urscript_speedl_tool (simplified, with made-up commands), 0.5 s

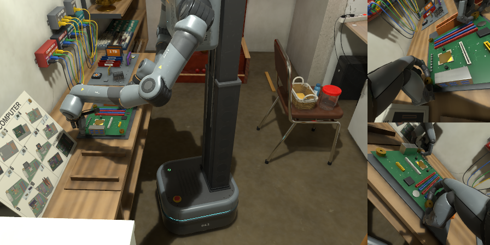R -271 843 1257, -1 100 1, -98 -1 -21, 9, tips 16 28 108, 25 63 109, 6 44 70, -13 41 62. L -448 842 1068, 1 100 -1, 38 -1 -92, 8, tips 17 -29 107, 26 -64 109, 6 -43 73, -13 -40 65. Base. Camera 872, 0 60 80, 100 0 0

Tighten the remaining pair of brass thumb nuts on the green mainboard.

right: speedl(in_tool([0.002, 0.002, -0.002, -0.01, -0.01, -0.76]), a=5)
right: rq_move(255)
right: set_thumb([0.004, 0.014, -0.008])
right: set_index([-0.002, -0.012, -0.007])
right: set_middle([0.000, 0.000, -0.001])
right: set_ring([0.000, 0.000, 0.000])
left: speedl(in_tool([0.000, 0.003, -0.001, 0.00, 0.00, -0.78]), a=5)
left: rq_move(255)
left: set_thumb([0.003, -0.019, -0.008])
left: set_index([-0.002, 0.017, -0.009])
left: set_middle([0.000, 0.000, -0.014])
left: set_ring([0.000, 0.000, -0.013])
set_base([0.000, 0.000, 0.000])
